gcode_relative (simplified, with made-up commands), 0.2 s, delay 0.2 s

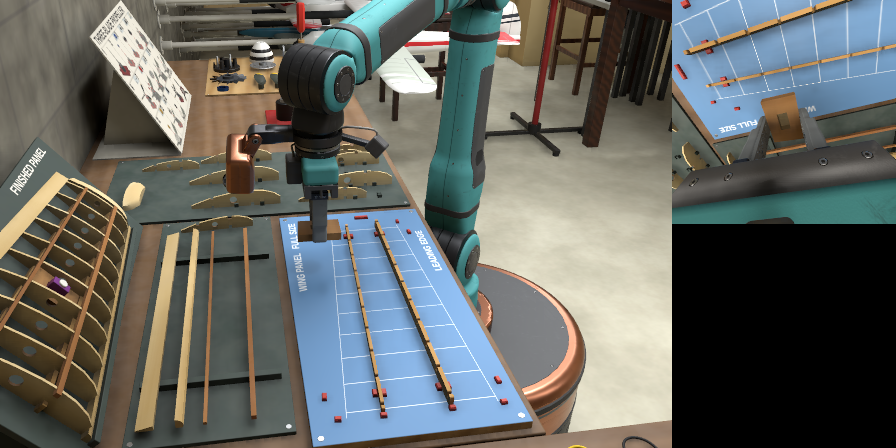R 408 350 78, 1 0 -100, 8 100 0, 40. Camera 536 1162 538, -16 -86 -49, -98 19 0

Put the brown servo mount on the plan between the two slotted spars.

G91 G1 X-22.7 Y42.8 Z-0.9 A-0.1 B-0.3 C0.7 S30.5
